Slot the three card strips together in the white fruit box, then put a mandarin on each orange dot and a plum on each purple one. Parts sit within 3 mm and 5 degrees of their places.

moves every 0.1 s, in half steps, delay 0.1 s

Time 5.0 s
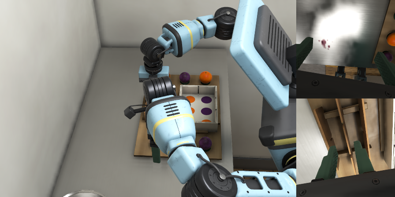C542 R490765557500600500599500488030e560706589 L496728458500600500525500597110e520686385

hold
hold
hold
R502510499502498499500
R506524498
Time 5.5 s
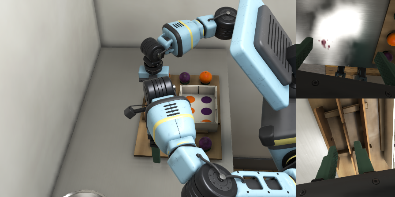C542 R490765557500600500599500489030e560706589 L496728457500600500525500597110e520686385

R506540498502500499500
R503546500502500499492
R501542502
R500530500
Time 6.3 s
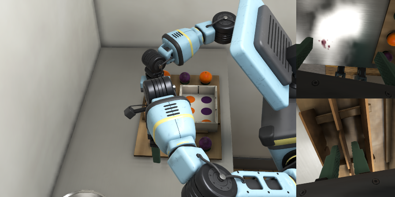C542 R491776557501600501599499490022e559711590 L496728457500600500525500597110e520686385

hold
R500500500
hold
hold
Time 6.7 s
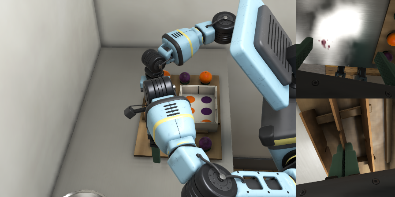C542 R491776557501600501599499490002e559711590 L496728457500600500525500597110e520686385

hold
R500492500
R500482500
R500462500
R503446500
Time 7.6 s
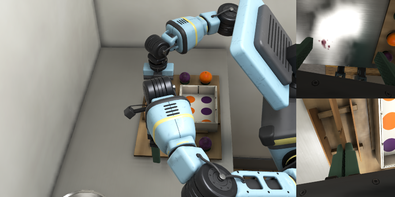C542 R497759556500600501599500489002e563703591 L496728457500600500525500597110e521685385

R618500490
R615502489e572494547
R602508489
R582512490
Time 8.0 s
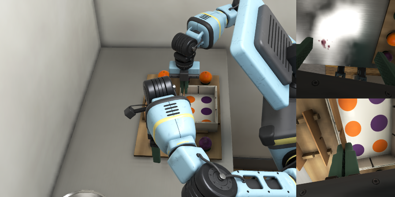C542 R521759554499600500599501490002e578702603 L496728458500600500525500597110e520686385

R556512493
R533508496
R514504499
R504502499
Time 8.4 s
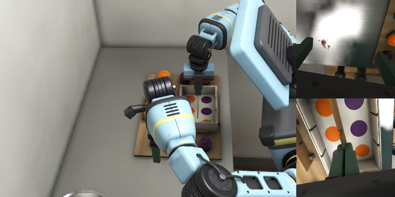C542 R532761552500600500599500490002e586703607 L496728457500600500525500597110e520686385

hold
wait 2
R497508500
R497516500
R497522500503502500500
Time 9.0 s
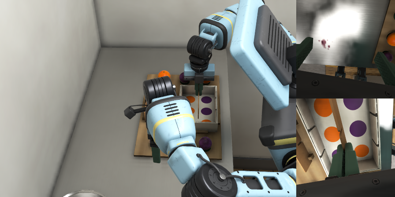C542 R532761552500600500599500490002e586704607 L496728457500600500525500597110e520686385

R500522500
R500526500500500500500
R500534500
R500540500
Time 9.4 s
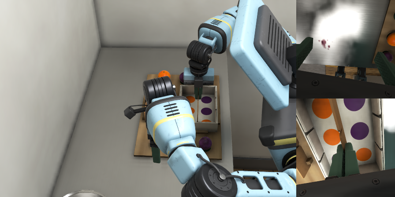C542 R532766552500600501599500489002e585706607 L496728457500600500525500597110e520686385

R500538500e496512501
R500528500e497504500
R500518500
hold
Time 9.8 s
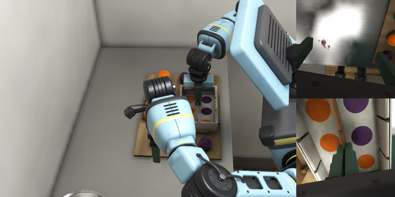C542 R532774552500600501599500489002e584708607 L496728457500600500525500597110e520685385

hold
R500502500500500500514
hold
hold
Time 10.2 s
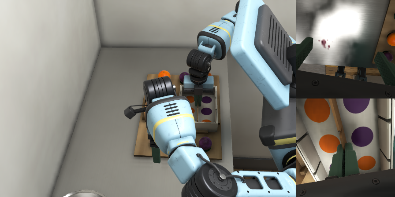C542 R532775552500600501599500489005e584708607 L496728457500600500525500597110e520685385

hold
R500498500
R500490500
R500478500
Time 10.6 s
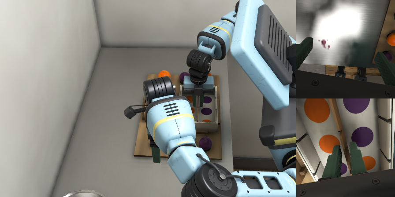C542 R532775552500600501599500489016e584708607 L496728457500600500525500597110e520685385

R500466500
R496458501
R474456506
R446462513500500500514
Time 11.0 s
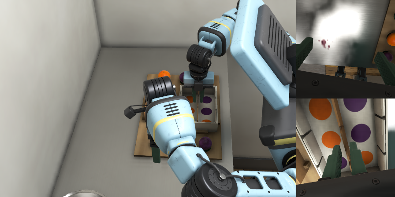C542 R531769552500600501599500489016e584706607 L496728457500600500525500597110e520685385

R415482520e457488473
R396500525e444498466
R401506524e448504467
R418506520e455504470
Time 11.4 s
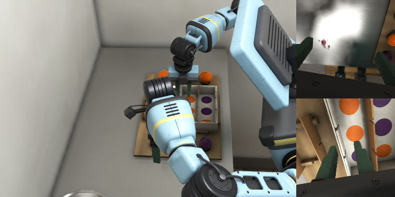C542 R515764556501600501599499489030e576704602 L496728457500600500525500597110e520686385

R444506514
R466506509
R484504505
hold
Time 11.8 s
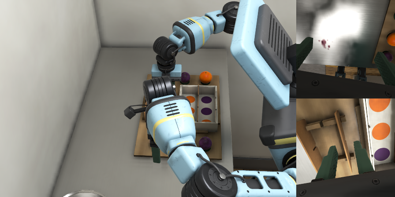C542 R502765559501600501599499489030e568705597 L496728457500600500525500597110e520685385

hold
hold
hold
R500510500
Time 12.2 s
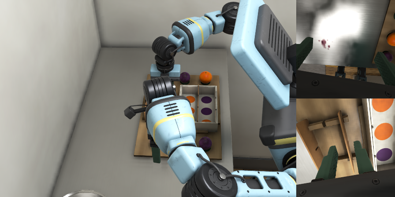C542 R501765560500600501599500489030e568705597 L496728457500600500525500597110e521685385

R500522500
R503536500
R503544500500500500492
R500540500
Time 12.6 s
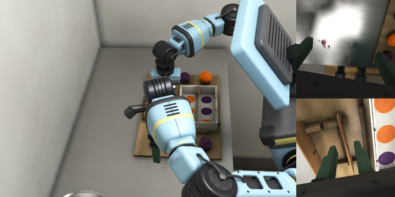C542 R501772560500600501599500489025e568709597 L496728457500600500525500597110e521685385

R500528500
R500514500
hold
hold
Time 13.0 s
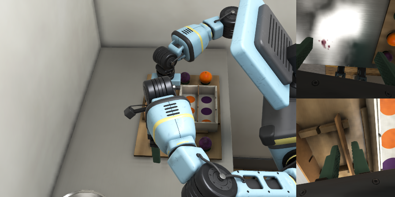C542 R501776560500600501599500489022e567710597 L496728457500600500525500597110e521685385

R500500500500500500478
hold
hold
hold
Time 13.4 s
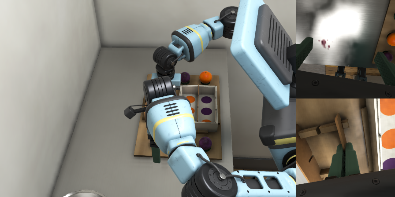C542 R501776560500600501599500489002e567711597 L496728457500600500525500597110e521685385

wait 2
R500492500
R500480500
R500460500
R502444499500498500500
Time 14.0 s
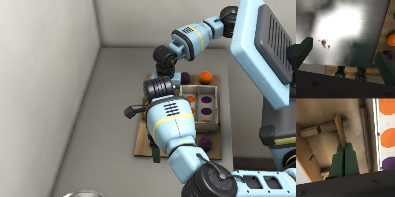C542 R501774560500600501599500489002e568710597 L496728457500600500525500597110e521685385

R508432494500486500500e507464497 Le502500499
R518432488502468499500
R534456478502440499500
R546484471500416500500
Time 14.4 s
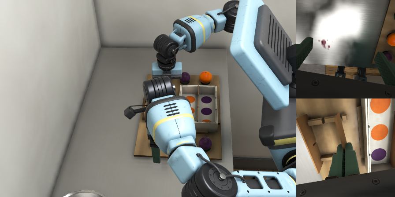C542 R504759558500600502600500507002e570703597 L496728457500600500525500597110e521685385

R554502469499406498500
R556504468499404498500e519500513
R553502467499404498500
R552500466500406500500
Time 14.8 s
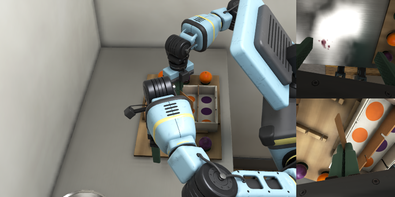C542 R514759552500600501577499563002e574704600 L496728458500600500525500597110e521685385

R549502471499416498500
R540502476499430498500
R527502483500452500500
R515500490500470500500e503496500
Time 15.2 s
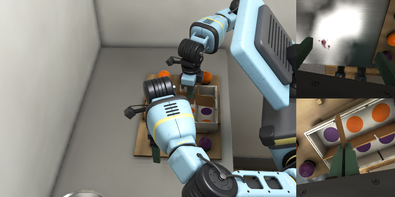C542 R525759545500600501525499597002e576705602 L496728457500600500525500597110e521685385

R507500497
R502500499500496500500
R500500500
hold
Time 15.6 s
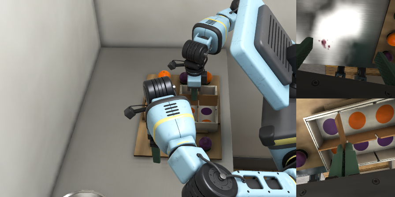C542 R527759544500600501511499599002e576705602 L496728457500600500525500597110e521685385

hold
R500508500
R497514500
R497518500
R498520501
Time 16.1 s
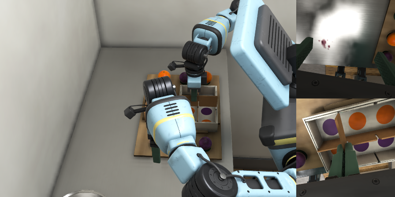C542 R527761544500600501511499599002e576706603 L496728457500600500525500597110e521685385

R500522500
R500522500
R500528500
R500534500
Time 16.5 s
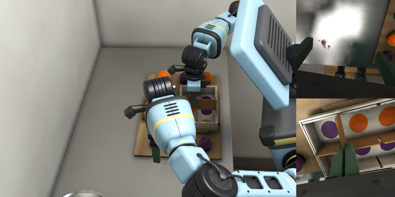C542 R526765544500600501511499599002e576708603 L496728457500600500525500597110e521685385

R501538502
R501536502
R500526500
R500516500
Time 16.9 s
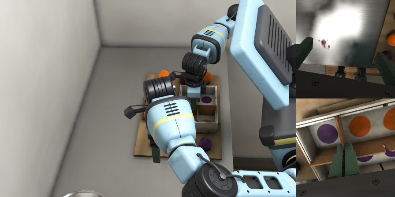C542 R526773544500600501511499599002e575712603 L496728457500600500525500597110e521685385

R500508500
hold
R500502500500500500500
hold
R500502500500500500514
Re497494497
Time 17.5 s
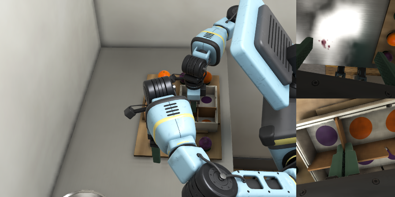C542 R526775544500600501511499599002e575713603 L496728457500600500525500597110e521685385

hold
hold
R500494500
R500490500
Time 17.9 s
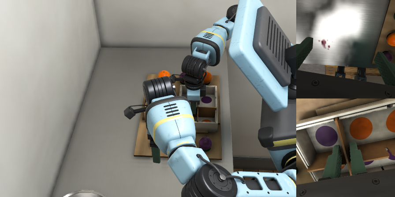C542 R526775544500600501511499599016e575712603 L496727457500600500525500597110e521686385

R500480500
R500468500
R497458500500502500500
R485456504500512500500
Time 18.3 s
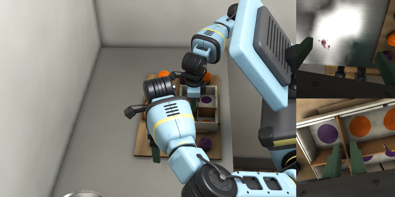C542 R526770544500600501511499599016e575709603 L496728457500600500525500597110e521686385

R469460512500530500514
R441478522500558500500e482484484
R416496532500584500500e470488475
R404504537500594500500e460494470
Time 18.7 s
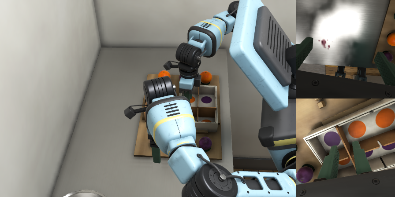C542 R519763547500600501535499594030e573707601 L496728457500600500525500597110e521685385

R402508538500596500500
R401506539500598500500
R405506538501596502500
R414504534501584502500
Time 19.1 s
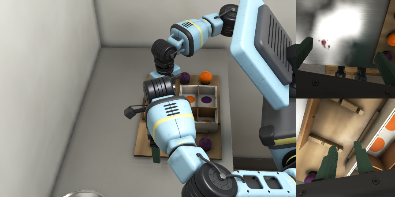C542 R498764555501600501588499547030e564707593 L496728457500600500525500597110e521685385

R427504528501570502500
R450504520501550502500
R470504514501530502500
R485502507501514502500
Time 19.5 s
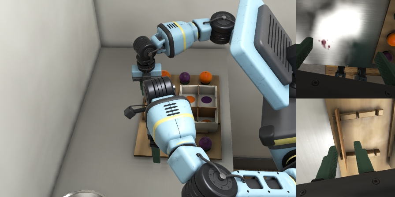C542 R483765561501600501600499496030e556708585 L495728457500600500525500597110e521685385

hold
hold
hold
hold
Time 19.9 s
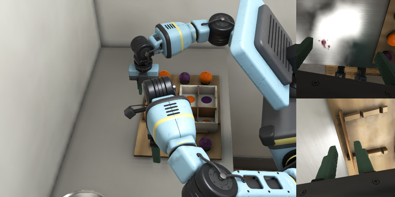C542 R481765562500600501599500489030e555709583 L496728457500600500525500597110e521685385

R503510500
R504524502
R504538502e502512506
R503546500500502500492e501514504
R502540499e498514501
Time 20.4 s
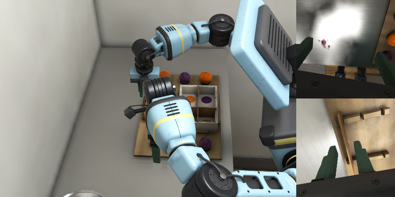C542 R482771562500600501599500489030e555711584 L496728457500600500525500597110e521685385

R500528500
R500514500
hold
hold
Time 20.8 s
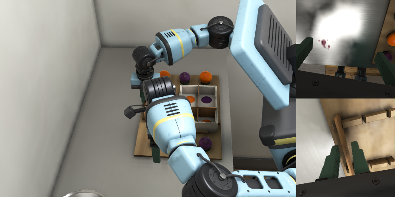C542 R482776562500600501599500489022e555713584 L496728457500600500525500597110e521685385

R500500500500500500478
hold
hold
hold
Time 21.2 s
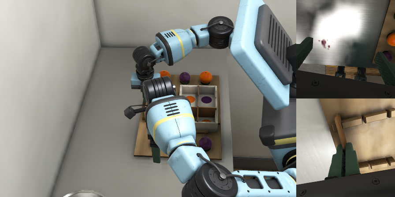C542 R482776562500600501599500489002e555713584 L496728457500600500525500597110e521685385

hold
hold
hold
R500492500
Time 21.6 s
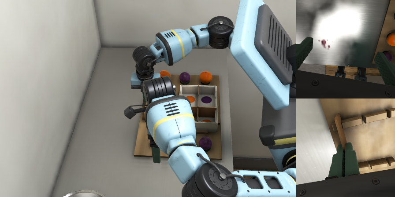C542 R482776562500600501599500489002e555713584 L496728457500600500525500597110e521685385

R500480500
R500460500
R502442499500498500500
R513428500500486500500
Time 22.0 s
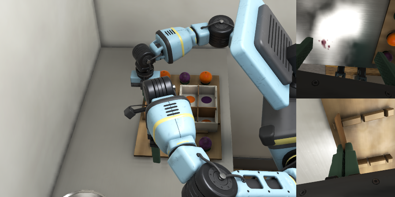C542 R482772562500600501599500489002e555711584 L496728457500600500525500597110e521685385

R530430499500470500500
R561456499499442498500
R588486498499416498500
R600502499500404500500e568498566
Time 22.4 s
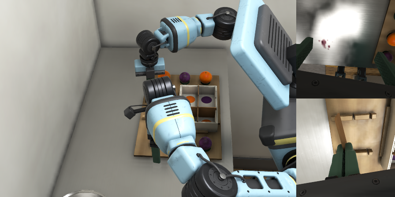C542 R489758561500600501599500513002e561705589 L496728457500600500525500597110e521685385

R601502498500402500500e570498554
R603502497500404497500
R601504498500406497500
R588500498499414498500
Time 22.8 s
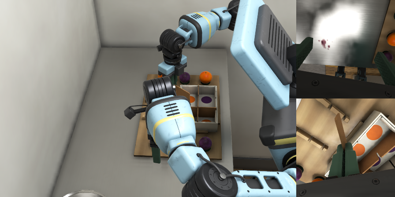C542 R513759561499600501558499581002e579706605 L496728457500600500525500597110e521685385

R576504498500428497500
R553502498500448497500e535504518
R530500499499468498500e524498511
R513500500499486498500
